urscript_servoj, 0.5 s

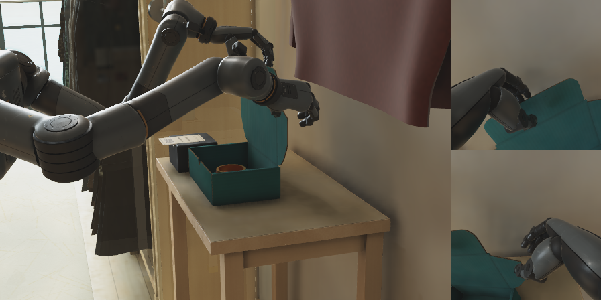R joints 62 58 -45 93 82 -41 60, 722 -96 221, 6 77 -63, 100 -2 7, 33, tips 17 22 123, 26 71 124, 6 71 124, -15 71 121. L joints 52 12 -13 104 2 -89 39, 685 101 288, 46 -18 -87, -89 -15 -44, 35, tips 17 -21 124, 26 -73 125, 6 -72 125, -15 -73 121. Torso joints 528. Base. Camera 460 -1446 511, 9 96 -26, 99 -10 -3
servoj([1.0772, 1.0199, -0.7797, 1.6234, 1.4341, -0.7229, 1.0531]) # right
rq_move(168) # right
set_thumb([0.017, 0.022, 0.123]) # right
set_index([0.026, 0.071, 0.124]) # right
set_middle([0.006, 0.071, 0.124]) # right
set_ring([-0.015, 0.071, 0.121]) # right
servoj([0.9074, 0.2069, -0.2189, 1.8092, 0.0338, -1.5512, 0.6889]) # left
rq_move(162) # left
set_thumb([0.017, -0.021, 0.124]) # left
set_index([0.026, -0.073, 0.125]) # left
set_middle([0.006, -0.072, 0.125]) # left
set_ring([-0.015, -0.073, 0.121]) # left
set_torso([0.528])
set_base([0.000, 0.000, 0.0000])

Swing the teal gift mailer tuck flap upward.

set_thumb([0.017, 0.022, 0.124]) # right
set_middle([0.006, 0.070, 0.124]) # right
servoj([0.8987, 0.2054, -0.2230, 1.8093, 0.0299, -1.5434, 0.6912]) # left
rq_move(190) # left
set_thumb([0.017, -0.026, 0.124]) # left
set_index([0.025, -0.066, 0.125]) # left
set_middle([0.006, -0.067, 0.125]) # left
set_ring([-0.014, -0.067, 0.121]) # left
set_base([0.000, 0.000, 0.0001])
